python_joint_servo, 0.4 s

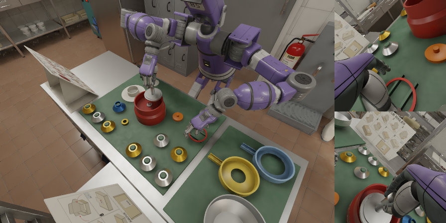R joints 142 36 -90 115 78 -77 65, 502 -32 1072, 0 0 -100, 96 30 0, 12, tips 15 34 124, 23 60 125, 6 61 125, -10 42 56. L joints 110 76 -86 123 68 -53 28, 485 237 912, 1 -1 -100, -91 42 -1, 96, tips 15 12 123, 23 -106 124, 6 -106 125, -10 -40 66. Torso joints 377. Base. Camera 892 434 1585, -46 -44 -77, -66 75 -4
right.servo_j([2.472, 0.632, -1.577, 2.004, 1.355, -1.341, 1.131])
right.gripper.move(0.012)
right.move_thumb(0.015, 0.034, 0.124)
right.move_index(0.023, 0.060, 0.125)
right.move_middle(0.006, 0.061, 0.125)
right.move_ring(-0.010, 0.042, 0.056)
left.servo_j([1.928, 1.324, -1.498, 2.148, 1.192, -0.917, 0.494])
left.gripper.move(0.096)
left.move_thumb(0.015, 0.012, 0.123)
left.move_index(0.023, -0.106, 0.124)
left.move_middle(0.006, -0.106, 0.125)
left.move_ring(-0.010, -0.040, 0.066)
torso.move(0.377)
base.move(0.000, 0.000, 0.000)

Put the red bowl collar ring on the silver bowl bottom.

right.servo_j([2.381, 0.669, -1.583, 1.928, 1.331, -1.215, 0.908])
right.gripper.move(0.000)
right.move_thumb(0.016, 0.048, 0.119)
right.move_index(0.022, 0.053, 0.123)
right.move_middle(0.006, 0.055, 0.122)
right.move_ring(-0.011, 0.043, 0.055)
